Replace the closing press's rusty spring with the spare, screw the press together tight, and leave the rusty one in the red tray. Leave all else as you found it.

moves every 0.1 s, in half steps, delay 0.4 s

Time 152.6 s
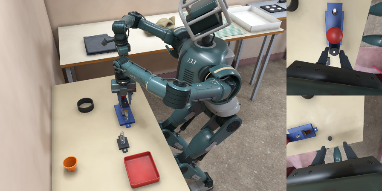C539 R468678532500600500471500596056e481644603 L474693470500600500599500487035e526636415

L500500500500612500500
L500500500500610500500e496514498
L500500500500610500500
L500500500500612500500
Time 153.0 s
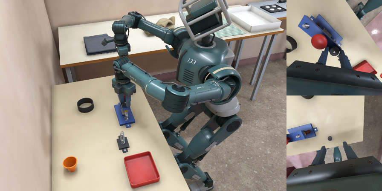C539 R468678532500600500471500596056e481644603 L474693470500600500558500418035e525640414

L500502500500612500500e496512500
L500500500500612500500
L500500500500610500500
L500502500500610500500e496508502
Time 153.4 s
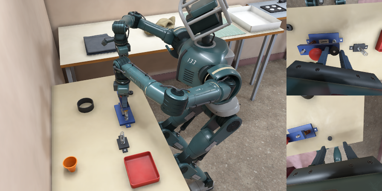C539 R468678532500600500471500596056e481644603 L474693470500600500480500402035e524644414

L500500500500610500500
L500500502500612500500
L500500500500610500500
L500502500500610500500e498508500
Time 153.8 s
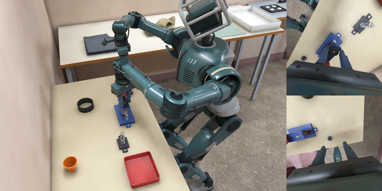C539 R468678532500600500471500596056e481644603 L474693470500600500414500448035e524646413

L500500500500610500500
L500500500500612500500
L500500500500610500500e498508500
L500500500500610500500
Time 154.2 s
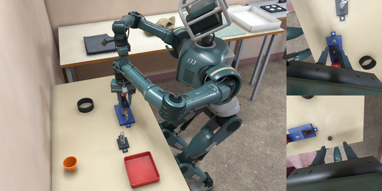C539 R468678532500600500471500596056e481644603 L474693470500600500404500528035e523649413

L500500500500610500500
L500502500500612500500e498510500
L500500500500612500500
L500500500500604500500e500502500
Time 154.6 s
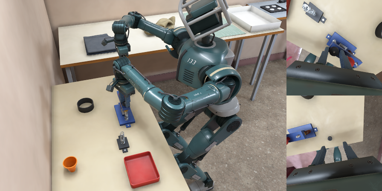C539 R468678532500600500471500596056e481644603 L474693470500600500455500589035e522650413

L500502500500574500500
L500500500500536500485
L500500500500506500500
L500500500500482500500
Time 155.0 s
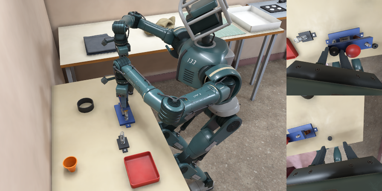C539 R468678532500600500471500596056e481644603 L474693470500600500525500597035e522652414

L500500500500444500500
L500500500500408500500
L500500500500390500500e502488500
L500500500500388500500
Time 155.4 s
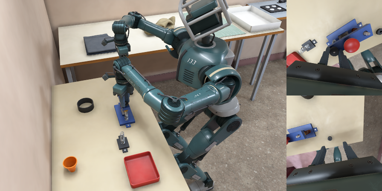C539 R468678532500600500471500596056e481644603 L474693470500600500546500589028e522652414

L500500500500386500500
L500500500500388500500
L500500500500388502500e504484500
L500498500500388502500
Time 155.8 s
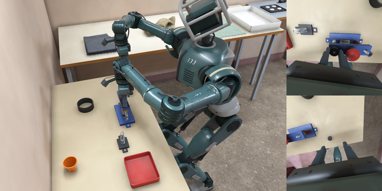C539 R468678532500600500471500596056e481644603 L474693470500600500480500598028e522651414

L500498500500388500500
L500498500500388500500
L500498500500386500500e502484502
L500498500500388500500
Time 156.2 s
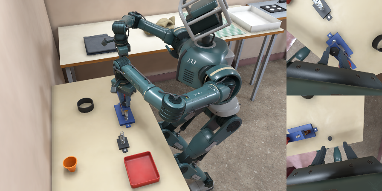C539 R468678532500600500471500596056e481644603 L474693470500600500414500551028e523649413

L500498500498388500500
L500498500498388500500
L500498500500388500500e504482502
L500498500500388502500
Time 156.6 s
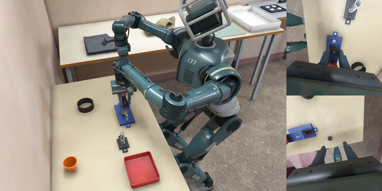C539 R468678532500600500471500596056e481644603 L474693470500600500404500471028e523647413

L500498500498388502500
L500498500500388500500
L500496500500388500500e502482504
L500496500498388500500
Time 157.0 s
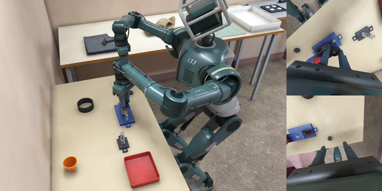C539 R468678532500600500471500596056e481644603 L474693470500600500467500405028e524643414

L500496500498388500500
L500496500500388500500e504480506
L500496500500388500500
L500496500500388500500
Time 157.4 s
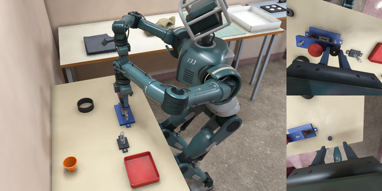C539 R468678532500600500471500596056e481644603 L474693470500600500538500408028e525641414

L500496500500388500500e504480506
L500496500500394500500
L500496500500432500500
hold
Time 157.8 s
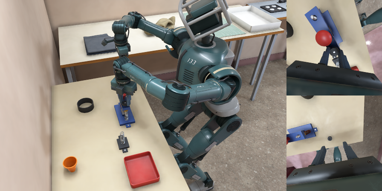C539 R468678532500600500471500596056e481644603 L474693470500600500594500467028e525638415

L500496500500496500500
hold
hold
L500496500500508500510
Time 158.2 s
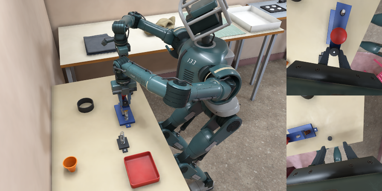C539 R468678532500600500471500596056e481644603 L474693470500600500596500526028e526635415

L500496500500522500507
L500496500500556500500
L500496500500592500500e496510498
L500496500500608500500
L502502500500610498500
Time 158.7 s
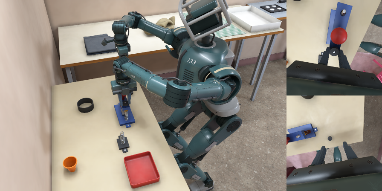C539 R468678532500600500471500596056e481644603 L474693470500600500597500525028e526635415

L500504500500610498500e496516498
L500502500500610500500
L500500500500610500500
L500500498500610500500e496514498
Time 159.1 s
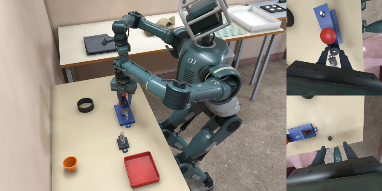C539 R468678532500600500471500596056e481644603 L474692470500600500591500458035e525639414

L500502500500610500500
L500500500500612500500
L500502500500610500500e496510500
L500500500500610500500
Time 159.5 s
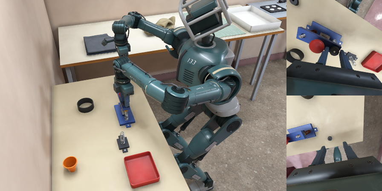C539 R468678532500600500471500596056e481644603 L474693470500600500530500405035e524642414

L500500500500610500500
L500502500500612500500
L500500500500610500500e498508500
L500500500500612500500
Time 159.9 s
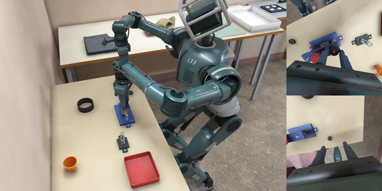C539 R468678532500600500471500596056e481644603 L474693470500600500451500413035e524644414

L500500500500610500500
L500502500500610500500e498506500
L500500502500610500500
L500500502500612500500
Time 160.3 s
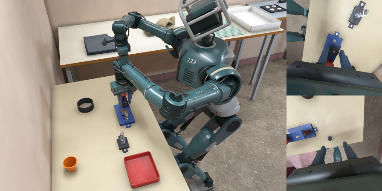C539 R468678532500600500471500596056e481644603 L474693470500600500405500468035e523647413

L500502500500612500500
L500500498500612500500e498508500
L500500500500610500500
L500500500500612500500
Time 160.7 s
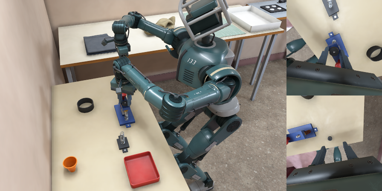C539 R468678532500600500471500596056e481644603 L474693470500600500417500555035e523650413

L500502500500610500500e498504502
L500500500500604500500
L500500500500574500500
L500500500500536500485
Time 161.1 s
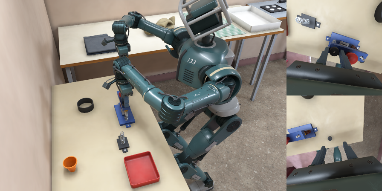C539 R468678532500600500471500596056e481644603 L474693470500600500475500597035e522651413

L500500500500506500500
L500500500500482500500
L500500500500442500500
L500500500500408500500e502488500
